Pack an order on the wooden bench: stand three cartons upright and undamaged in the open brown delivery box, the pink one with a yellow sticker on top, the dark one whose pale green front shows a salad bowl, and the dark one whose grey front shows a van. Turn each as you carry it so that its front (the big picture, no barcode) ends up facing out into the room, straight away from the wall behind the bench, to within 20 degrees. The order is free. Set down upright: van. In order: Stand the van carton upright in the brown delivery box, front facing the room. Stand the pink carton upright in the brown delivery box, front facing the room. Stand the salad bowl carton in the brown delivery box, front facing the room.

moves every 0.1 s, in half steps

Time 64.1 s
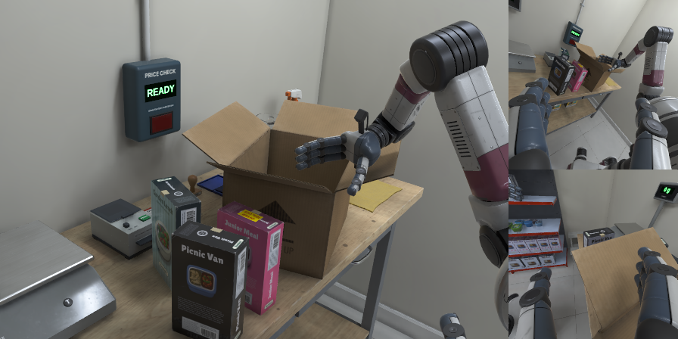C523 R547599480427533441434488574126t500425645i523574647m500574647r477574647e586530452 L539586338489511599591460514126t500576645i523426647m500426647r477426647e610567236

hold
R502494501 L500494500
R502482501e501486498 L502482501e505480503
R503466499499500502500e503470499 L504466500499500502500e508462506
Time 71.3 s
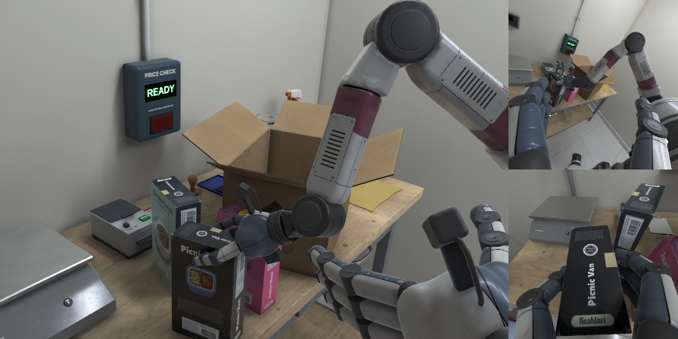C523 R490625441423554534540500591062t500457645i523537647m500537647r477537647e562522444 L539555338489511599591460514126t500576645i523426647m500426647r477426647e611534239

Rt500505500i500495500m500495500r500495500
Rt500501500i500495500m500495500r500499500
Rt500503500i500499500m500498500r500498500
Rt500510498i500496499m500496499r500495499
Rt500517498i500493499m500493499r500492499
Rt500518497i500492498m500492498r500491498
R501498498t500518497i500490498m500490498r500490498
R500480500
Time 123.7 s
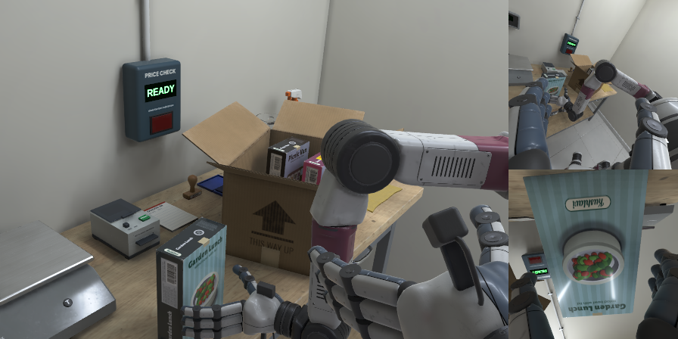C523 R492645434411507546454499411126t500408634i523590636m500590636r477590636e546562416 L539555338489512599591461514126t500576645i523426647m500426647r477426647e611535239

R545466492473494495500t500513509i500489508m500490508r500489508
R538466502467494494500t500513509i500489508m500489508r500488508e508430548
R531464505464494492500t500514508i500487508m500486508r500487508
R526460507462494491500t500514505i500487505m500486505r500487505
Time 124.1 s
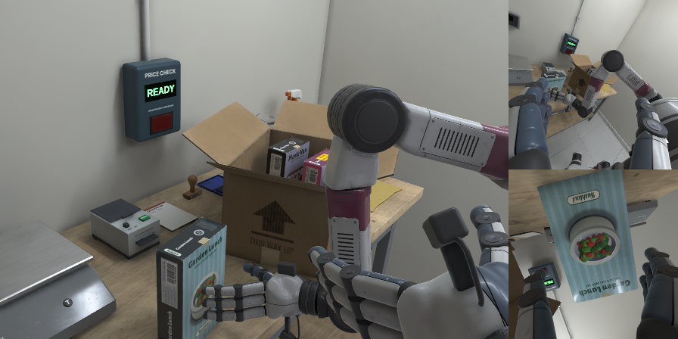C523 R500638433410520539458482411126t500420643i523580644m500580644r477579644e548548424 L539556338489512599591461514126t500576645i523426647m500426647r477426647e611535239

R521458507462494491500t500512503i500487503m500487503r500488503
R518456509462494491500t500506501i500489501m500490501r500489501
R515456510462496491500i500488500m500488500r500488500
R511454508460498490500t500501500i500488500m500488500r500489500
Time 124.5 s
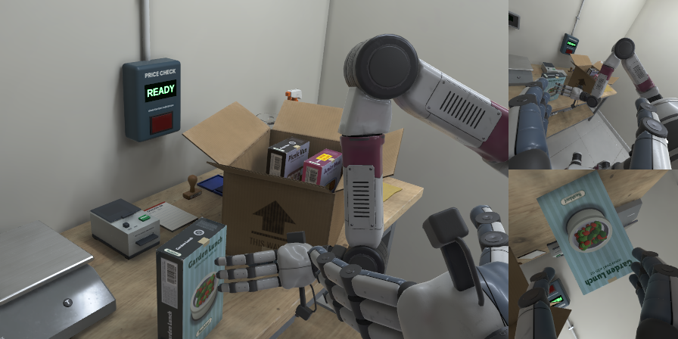C523 R505630434411535528459461418116t500430646i523563647m500564647r477563647e555532438 L539555338489511599591461514126t500576645i523426647m500426647r477426647e611535239

R507454508461498488500t500506500i500488500m500488500r500489500
R505454507461500488500t500510499i500495500m500495500r500496500e565440590
R502456508464500487500t500510499i500496500m500496500r500496500e569450587
R498458508464502487500t500510499r500497500e573456580
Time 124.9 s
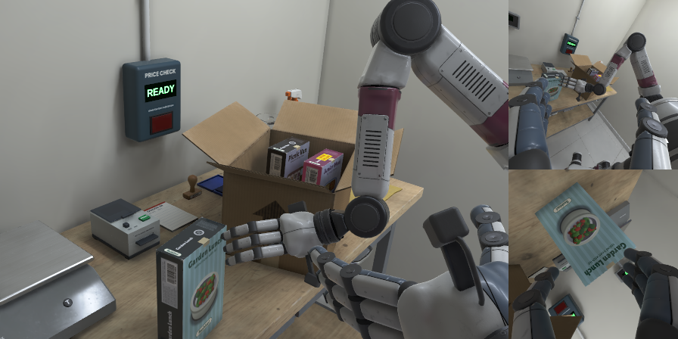C523 R506621435414549516455443431098t500438645i523553647m500554647r477554647e568519456 L539555338489511599591461514126t500576645i523426647m500426647r477426647e611535239

R494462508463504485500t500504500r500499500e571464567
R491464509464506483500t500507501i500494500m500494500r500495500e566470558
R488468510464506483500t500504500i500499500m500499500r500499500e559476547
R485472510464506483500t500506500i500498500m500497500r500498500e550480534
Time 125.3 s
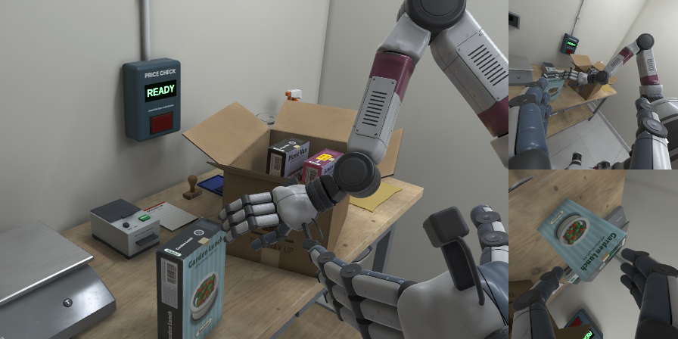C523 R504613437421561504446433449087t500445646i523549647m500549647r477550647e582513468 L539555338489512599591461514126t500576645i523426647m500426647r477426647e611535239

R481476510467508482500t500502499i500502500m500502500r500501500e540482519
R480480512467510480500
R478484511467510480500
R478486511467510480500
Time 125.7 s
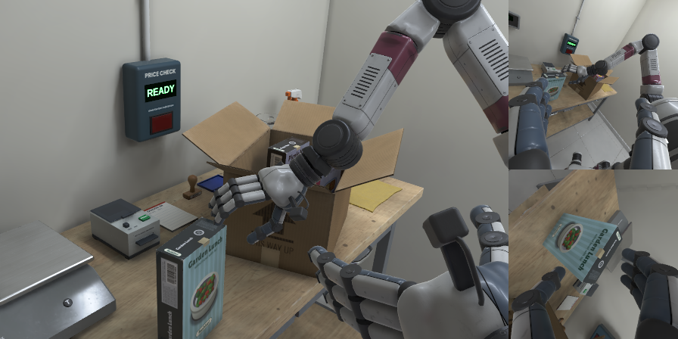C523 R501609439429571493434431470086t500447645i523551647m500551647r477551647e588509470 L539555338489512599591461514126t500576645i523426647m500426647r477426647e611535239

R478490511467512480500
R476490510468512479500
R476492510468512479500
R476494510468514479500
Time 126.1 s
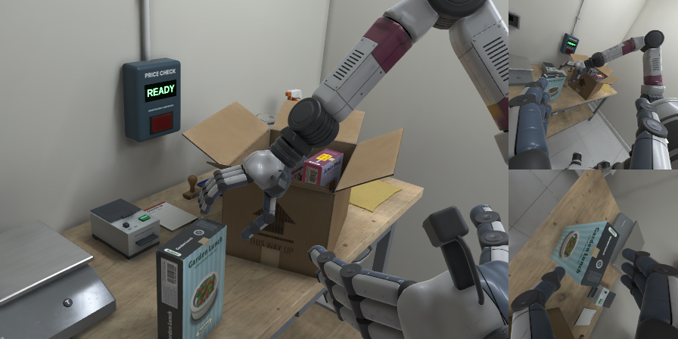C523 R496607441439577482422437492086t500447645i523551647m500551647r477551647e586506461 L539555338489512599591461514126t500576645i523426647m500426647r477426647e611535239

R476496510470516479500
R477496508470516479500
R477494508471514478500
R477494508471514478500
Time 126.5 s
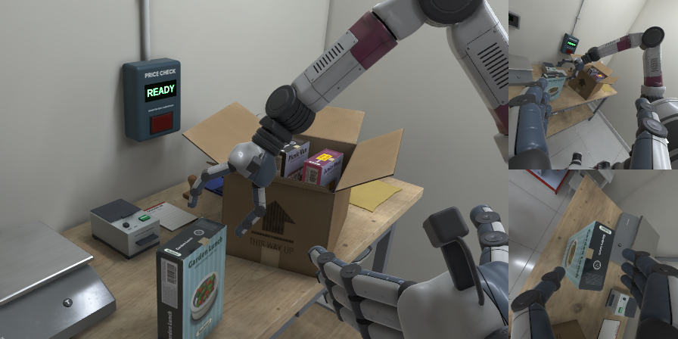C523 R492606443449581470414451514086t500447645i523551647m500551647r477551647e580506451 L539555338489512599591461515126t500576645i523426647m500426647r477426647e611535239

R477494508472516476500
R477494508472516476500
R477492508474516477500
R477490508474516477500
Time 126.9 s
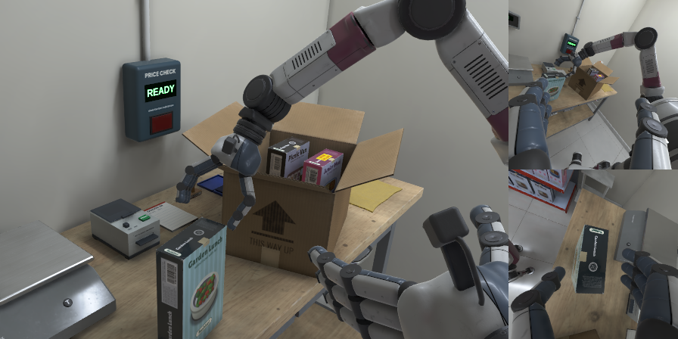C523 R487605444459582459410471532086t500447645i523551647m500551647r477551647e572511448 L539555338489512599591461515126t500576645i523426647m500426647r477426647e611535239

R478488507475516475500
R480486507475514475500
R483486507477512479500
R486492506480512482500
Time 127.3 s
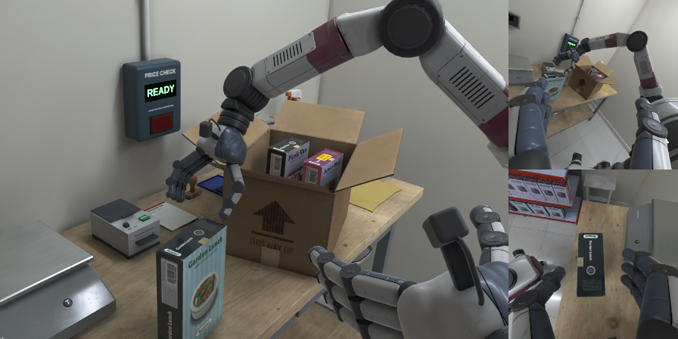C523 R483602445469580449410493544086t500447645i523551647m500551647r477551647e566518449 L539555338489512599591461515126t500576645i523426647m500426647r477426647e611535239

R489518499488508489500
R492540489
R494534490e486516492
Re493506492
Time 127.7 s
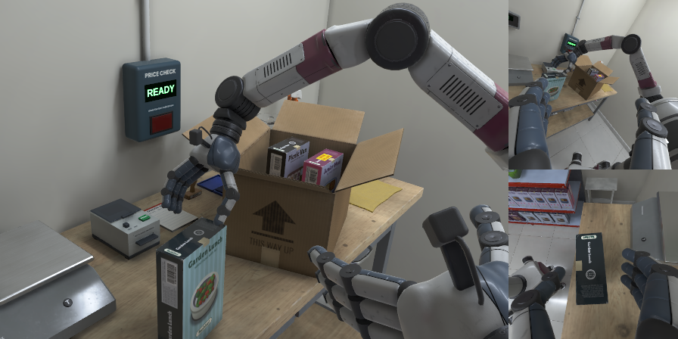C523 R481607444471579445412501547086t500447645i523551647m500551647r477551647e563523450 L539555338489512599591461515126t500576645i523426647m500426647r477426647e611535239

hold
hold
hold
R506514492t500505500i500495500m500495500r500496500
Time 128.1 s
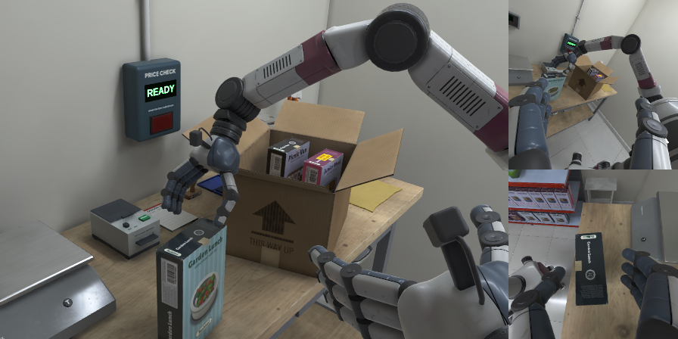C523 R481607444471579446412500547086t500447645i523551647m500551647r477551647e563523449 L539555338489512599591461514126t500576645i523426647m500426647r477426647e611535239

R512530486
R507550483t500505500m500495500r500496500
R497564485t500501500i500499500m500499500r500500499
R492564489t500506500i500497500m500497500r500497500
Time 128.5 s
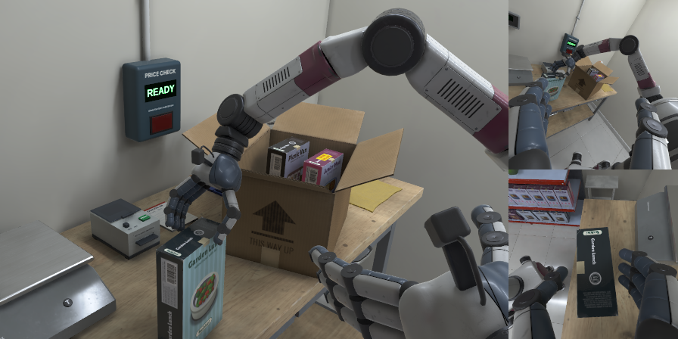C523 R482617441471579445412500547077t500451645i523547647m500546647r477547647e561526449 L539555338489512599591461514126t500576645i523426647m500426647r477426647e611535239

R495552493t500502500i500495500m500495500r500495500
R497536496t500503500i500495500
R499524497t500503500i500495500m500495500r500495500
Ri500495500m500495500r500495500
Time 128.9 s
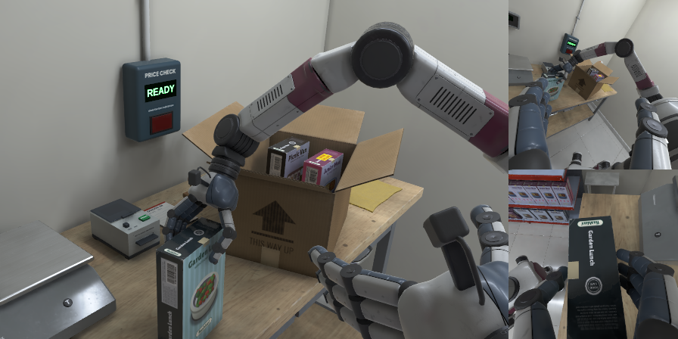C523 R482625440471579446412500547069t500454645i523542647m500542647r477543647e558531450 L539555338489512599591461514126t500576645i523426647m500426647r477426647e611535239

R500504500t500505500i500495500m500495500r500495500
Rt500505500i500495500m500495500r500495500
Rt500505500i500495500m500495500r500495500
Rt500505500i500495500m500495500r500495500
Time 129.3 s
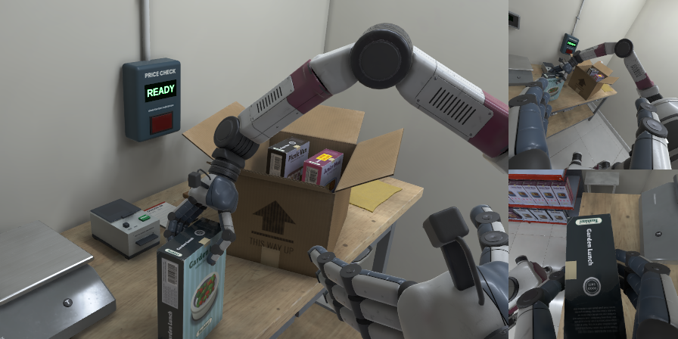C523 R482626440471579446412500547059t500459645i523536647m500536647r477537647e558531451 L539555338489512599591461514126t500576645i523426647m500426647r477426647e611535239

Rt500505500i500495500m500495500r500495500
Rt500500501i500500499m500501500r500499500
Rt500507499i500497499m500497499r500497499
Rt500514498i500494499m500494499r500494499
Rt500518497i500491499m500491499r500492499
Rt500517497r500492499
R500488500t500517497i500490499m500490499r500490499
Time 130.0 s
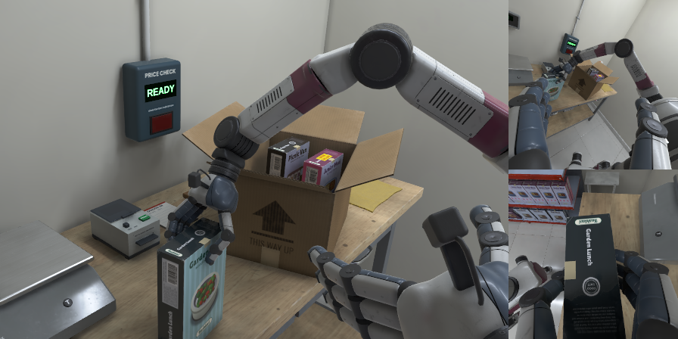C523 R482626440471579446412500547055t500462645i523535646m500535647r477535647e558531451 L539555338489512599591461514126t500576645i523426647m500426647r477426647e611535239

R500468500
R500440500m500490498
R503414504e523456483
R502406508
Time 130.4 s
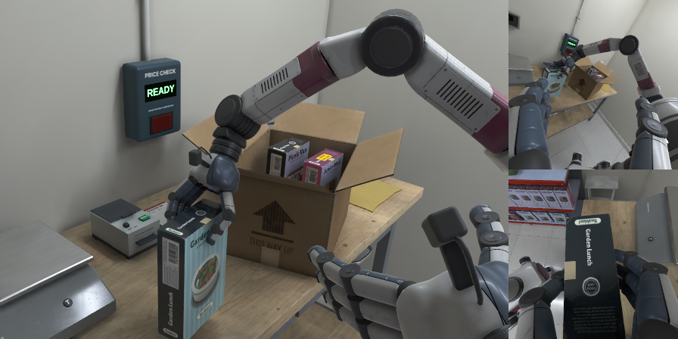C523 R482612441471579446412500548055t500462645i523534647m500534647r477534647e561525449 L539555338489512599591461514126t500576645i523426647m500426647r477426647e611535239

R502414508
R503440506
R501470503
R500492500500500500500
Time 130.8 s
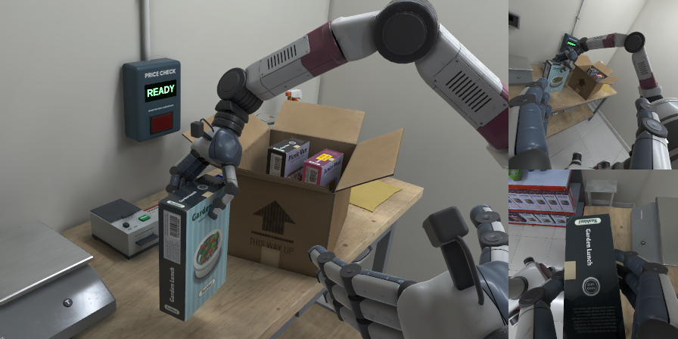C523 R482602442471579446412500548055t500462645i523534647m500534647r477534647e565519447 L539555338489512599591461514126t500576645i523426647m500426647r477426647e611535239

hold
hold
R503472504
R504442509
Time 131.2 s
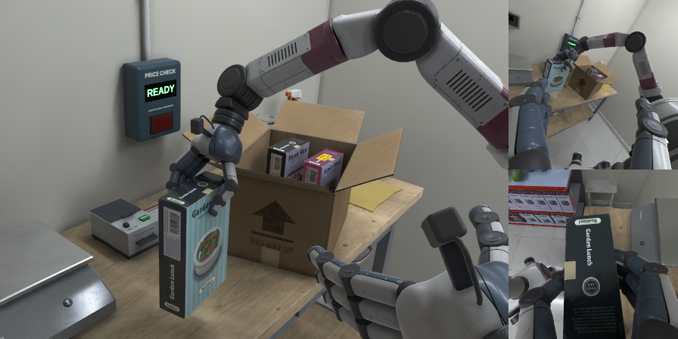C523 R482599442471579446412500548055t500462645i523534647m500534647r477534647e565519447 L539556338489512599591461514126t500576645i523426647m500426647r477426647e611535239

R507412513500502500500
R511396517
R512390520e529466493
R515390524500502500500e528470495
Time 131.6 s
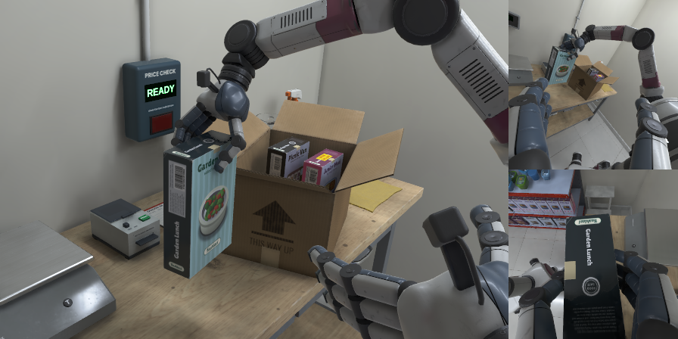C523 R484578446470579446413500549055t500462645i523534647m500534647r477534647e571512447 L539555338489512599591461514126t500576645i523426647m500426647r477426647e611535239

R517392523e528474499
R521392525500502500500
R522394530500502500500
R528398537500502500500
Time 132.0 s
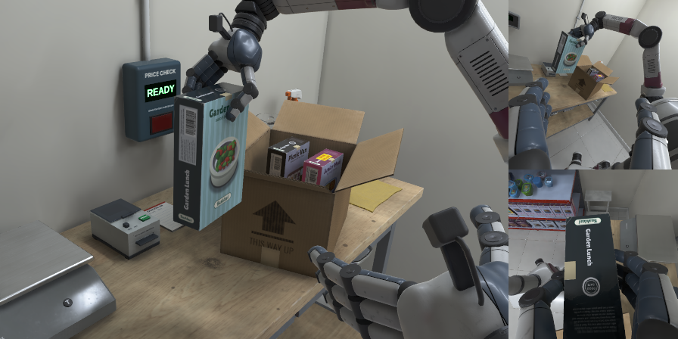C523 R489556452469579447414500550055t500462645i523534647m500534647r477534647e578506447 L539555338489512599591461514126t500576645i523426647m500426647r477426647e611535239

R533408549500502500500
R539418559500504500500
R546436575
R551456586500504500500
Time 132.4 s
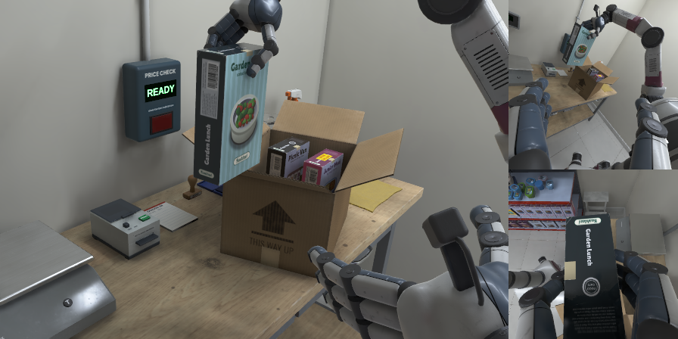C523 R497540465467579448415499552055t500462645i523534647m500534647r477534647e583504454 L539555338489511599591461514126t500576645i523426647m500426647r477426647e611535239

R552478594
R553492596500504500500e520506547
R555502597
R555506596500504500500
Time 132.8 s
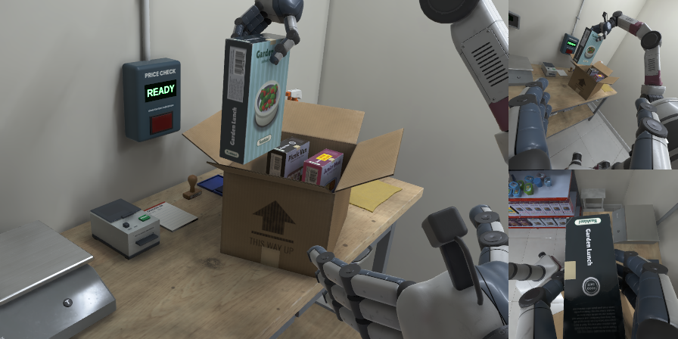C523 R508539485466579449416499555055t500462645i523534647m500534647r477534647e589505464 L539555338489512599591461514126t500576645i523426647m500426647r477426647e611535239

R555512596
R555518596501504498500
R555528593
R555534588500502500500
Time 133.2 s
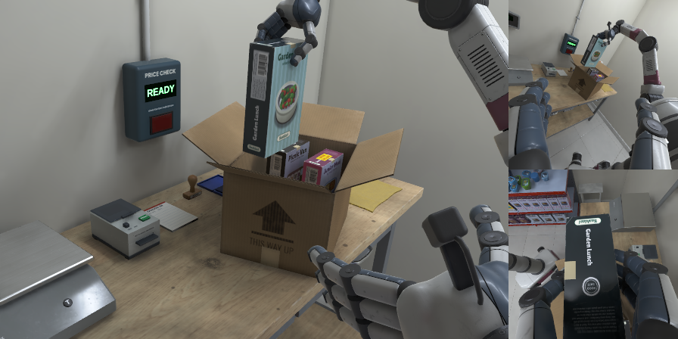C523 R520544505465579449418500557055t500462645i523534647m500534647r477534647e593510475 L539555338489512599591461514126t500576645i523426647m500426647r477426647e611535239

R554540586500502500500
R552548585
R548560580501502498500
R541572572
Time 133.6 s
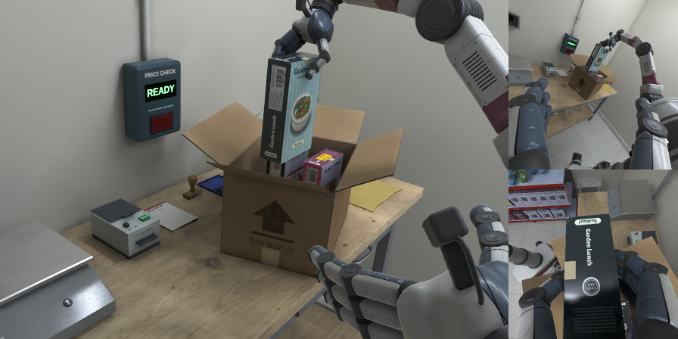C523 R530555522464579450418500558055t500462645i523534647m500534647r477534647e597517486 L539555338489512599591461514126t500576645i523426647m500426647r477426647e611535239

R530584555500502500500e506530531
R519596540
R509604521
R502608508
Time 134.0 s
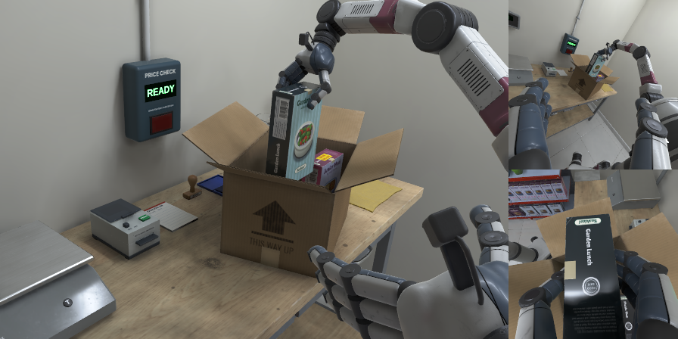C523 R534576529464578450419500558055t500462645i523534647m500534647r477534647e599523492 L539555338489512599591461514126t500576645i523426647m500426647r477426647e611535239

R501608498e491512504
R505610496503502499500e482512499
R510608494503504499500e487512502
R515606492500504500500e497518510
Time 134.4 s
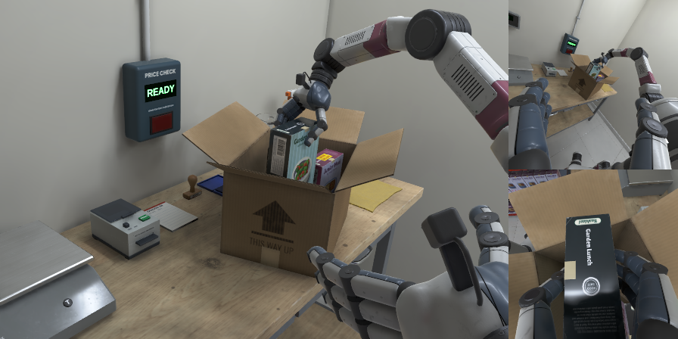C523 R535599528463579451420500559055t500462645i523534647m500534647r477534647e596526493 L539556338489512599591460514126t500576645i523426647m500426647r477426647e611535239

R522596493500504500500
R525586495500504500500
R520572497
R513562498500502500500
